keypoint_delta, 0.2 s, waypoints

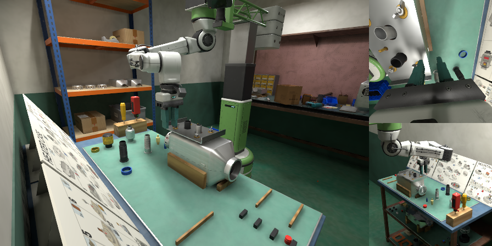R -52 212 651, 1 100 0, -74 0 -68, 32. Base. Camera 407, 1 30 95, 100 -2 0

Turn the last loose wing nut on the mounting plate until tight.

R480500523496501497503501503
